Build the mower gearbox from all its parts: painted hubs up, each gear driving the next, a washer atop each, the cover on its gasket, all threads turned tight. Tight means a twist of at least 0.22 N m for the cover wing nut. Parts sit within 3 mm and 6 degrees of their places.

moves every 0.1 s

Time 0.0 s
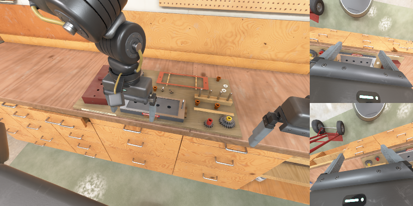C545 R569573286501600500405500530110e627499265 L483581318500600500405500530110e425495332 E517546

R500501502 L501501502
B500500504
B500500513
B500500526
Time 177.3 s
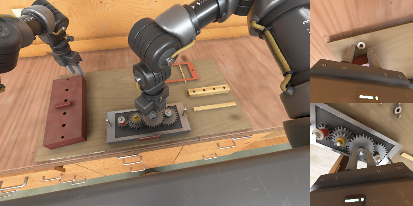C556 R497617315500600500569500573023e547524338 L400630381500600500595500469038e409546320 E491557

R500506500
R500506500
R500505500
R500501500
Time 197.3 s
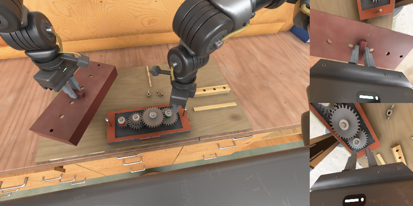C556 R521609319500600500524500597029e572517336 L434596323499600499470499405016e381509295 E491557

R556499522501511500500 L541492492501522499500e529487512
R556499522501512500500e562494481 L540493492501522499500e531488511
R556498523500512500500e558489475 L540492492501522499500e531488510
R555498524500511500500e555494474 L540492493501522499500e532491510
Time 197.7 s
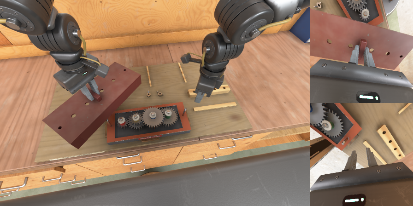C556 R543608329499600500540501592029e597516330 L450595320500600499441499419016e394506301 E491557

R556499523500511500500 L540493493501521499500e533490509
R556499523500511499500 L540494493501521500500e535490509
R552499522501511499500 L540493493501522500500e535490507
R547499520501510499500 L539493492501522499500e535491505
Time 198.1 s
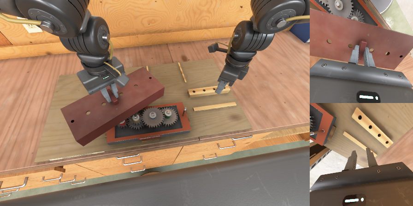C556 R564608338500600500553500585029e617519319 L465595318499600500418499442016e408504306 E491557

R535499514501508500500 L538493492500521499500e534491503
R523498509501505500500 L538493492500521499500e535491502
R511499504 L537493493501520498500e534493501
L534493494501518498500e529494500
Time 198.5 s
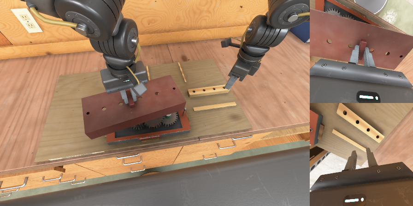C556 R573607342499600500558500581029e624521314 L481594316499600500405500469016e422502309 E491557

R500501499500500499500 L528494495501515499500e526494499
L522496495500512499500e521495498
L513498497500507499500e512496498
L506499498500503499500e505499499
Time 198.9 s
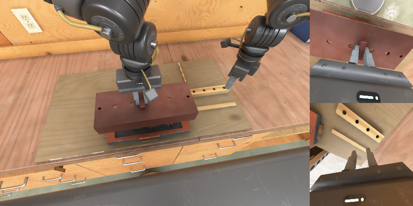C556 R573607342500600500558500581029e623521314 L488595314499600500401499484016e431502310 E491557

L501499498e501499499
L500499498e500497498
Le499495497
L500495498500501499500
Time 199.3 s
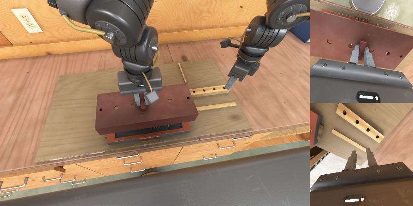C556 R573607342500600500558500581029e624521314 L489597314499600500401499484016e433503310 E491557

hold
hold
L500494499
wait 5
R500500498 L500494497
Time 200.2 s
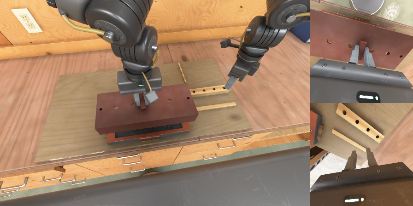C556 R573607342500600500558500581029e624521314 L489597314499600500401499485016e432503310 E491557

Le499495497
Le499495497
R500500498 Le499495497
Le499495497
Le499495497
Le499495497
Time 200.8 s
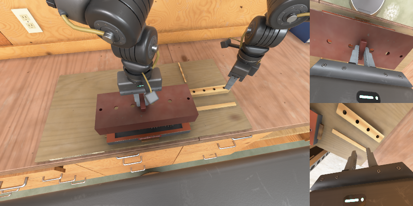C556 R573607342500600500558500581029e624521314 L489597314499600500401499485016e432503310 E491557

Le499495497
L501495498e498496497
L501496498e500496497
L501497497e500496497
L501497497e500496497
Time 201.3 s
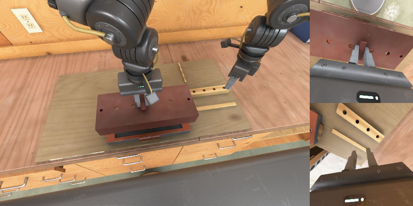C556 R573607342500600500558500581029e624521314 L489597313499600500401499485016e433503310 E491557

L501498497e500498498
L500499498e501498498
L500500499e499499499
L500500499e499499499
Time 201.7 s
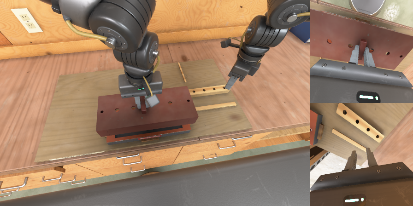C556 R573607342500600500558500581029e624521314 L489599313499600500401499485016e433505311 E491557

L500500499e500499499
L500500498e500499499
L500500498e500499499
L500500498e500499499
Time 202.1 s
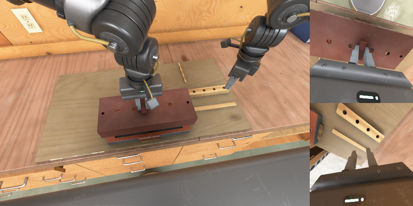C556 R573607342500600500558500581029e624521314 L489602313499600500401499485016e434507312 E491557

L500500499e500499499
L500500499e499500499
L500500499e501499498
L500500498e500498498
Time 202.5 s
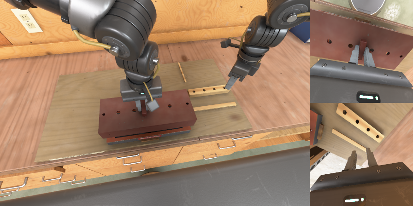C556 R573607342500600500558500581029e624521314 L489604313499600500401499485016e434508313 E491557

L500500498e499499499
L500500498e499499499
L500500499e500499499
L500500499e499499499
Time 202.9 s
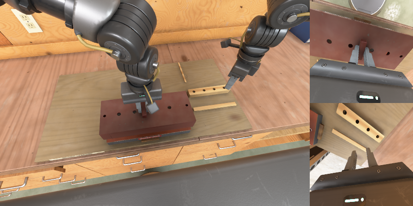C556 R573607342500600500558500581029e624521314 L489607313499600500401499485016e434510314 E491557

L501500499e500499499
L500500499e500498498
L500500499e501498498
L500500498e500500499
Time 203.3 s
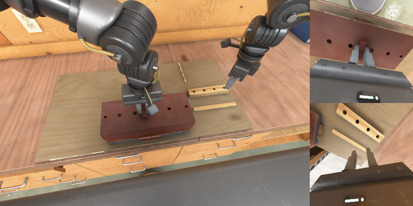C556 R573607342500600500558500581029e624521314 L489609313499600500401499485016e435511314 E491557

L500500498e500499499
L500500499e499499499
L500500499e499499499
L501499499e500499499
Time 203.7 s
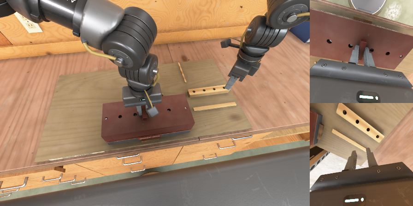C556 R573607342500600500558500581029e624521314 L489611313499600500401499485016e435513315 E491557

L500499498e500499499
L500500498e500499499
L500501498e499500499
L500500499e500498498
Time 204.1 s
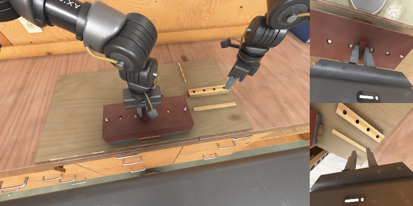C556 R573607342500600500558500581029e624521314 L489614313499600500401499485016e436515316 E491557

L501500499e499499499
L500500499e501500499
L500501499500500499500e503500499
L500503499e503501499
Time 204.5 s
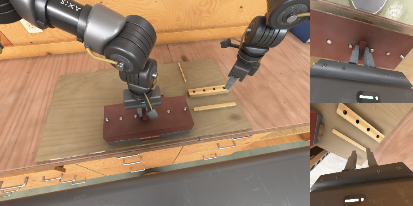C556 R573607342500600500558500581029e624521314 L489615314500600500401500485016e435517317 E491557

L501495499e499498498
Le500499499
hold
hold
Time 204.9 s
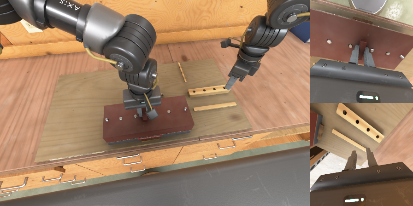C556 R573607342500600500558500581029e624521314 L489614313500600500401500485016e435517316 E491557

hold
hold
L501501499500500500514
hold
hold
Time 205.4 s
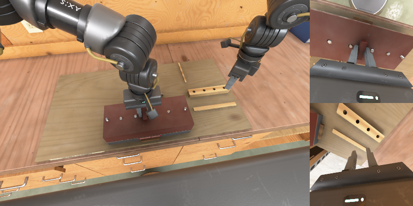C556 R573607342500600500558500581029e624521314 L490614314500600500401500485028e435517317 E491557

L499501499
L499500499
L499493500
L499484500500499500500
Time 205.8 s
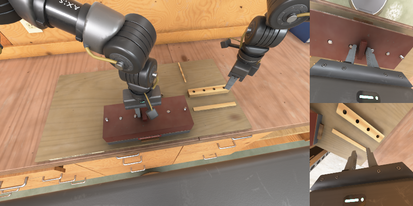C556 R573607342500600500558500581029e624521314 L489613313500600500401500485030e435516317 E491557

L500474502500494500500
L500473505500487500500
L500483510500477500500
L500496513500469501500
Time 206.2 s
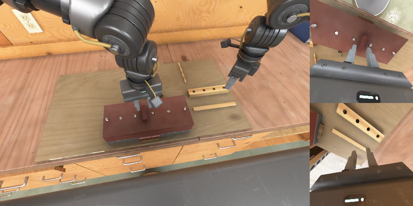C556 R573607342500600500558500581029e624521315 L489604316501600500405501468030e432510315 E491557

L501503515500465500500e502502501
L501504515500464500500
L501504515500464500500
L500504515500464500500
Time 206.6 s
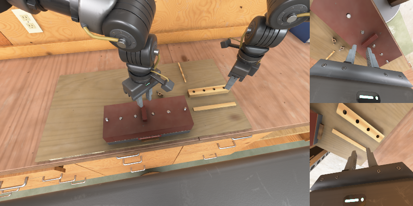C556 R573607342500600500558500581029e624521314 L490605322500600500432500426030e433513315 E491557

L500504515500464500500
L500503515500464500500
L501503515501464500500
L501503515501465500500e505498499
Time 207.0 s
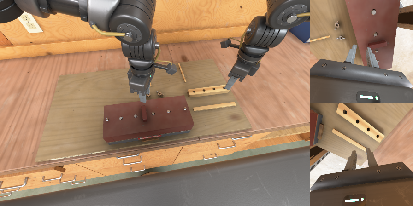C556 R573607342500600500558500581029e624521314 L490606328500600500477500403030e433517317 E491557

L502504515500464500500e506495498
L501503515500464500500
L501503515501464500500
L500504515501464500500e503505502
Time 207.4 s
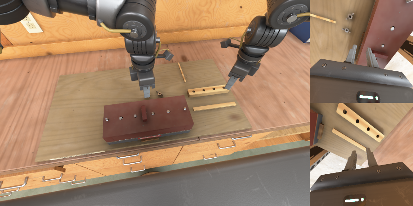C556 R573607342500600500558500581029e623521314 L491607334500600500526500404030e435517317 E491557

L500504515500464500500e506498499
L501503515500464500500e506499499
L501503515500464500500e505504501
L501505515500464500500
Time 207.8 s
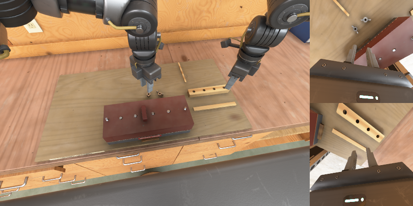C556 R573607342500600500558500581029e624521314 L491608340500600500570500428030e437519318 E491557

L500507516501464500500e506503501
L500510515501464500500e507504501
L501513515500464500500e507510503
L501520514500466500500
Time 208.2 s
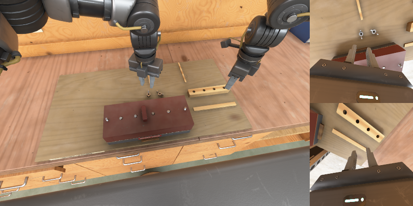C556 R573607342500600500558500581029e624521314 L491611346500600500596500472030e440523319 E491557

L501530513500470500500
L500536510501477500500
L500530505501487500500
L500518502
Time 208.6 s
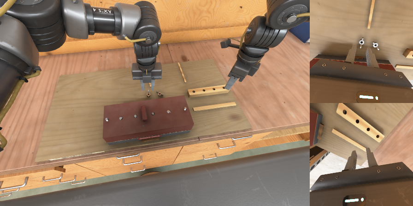C556 R573607342500600500558500581029e624521314 L491623350500600500600500504030e442534321 E491557

L500510500500499500500
hold
L500503500
hold
